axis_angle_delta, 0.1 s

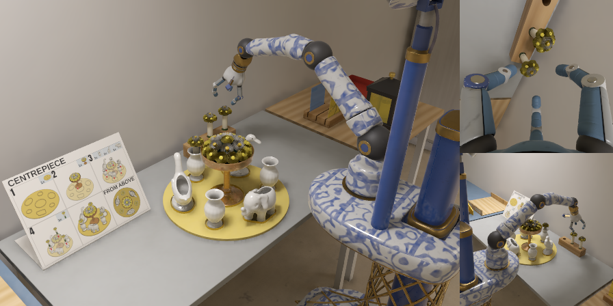R 750 -88 255, 42 -3 -91, 90 -10 42, 72, tips 0 -44 146, 38 22 146, -38 22 147. Base. Camera -444 1310 1130, 54 -65 -53, -76 -65 1

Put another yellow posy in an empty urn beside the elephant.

position: 0.8 -2.8 -1.5; rotation: -0.02 -0.15 0.99 3.2; gripper: 7.3; thumb: 0.0 0.0 0.0; index: 0.0 0.0 0.0; middle: 0.0 0.0 0.0
base: 0.0 0.0 0.0
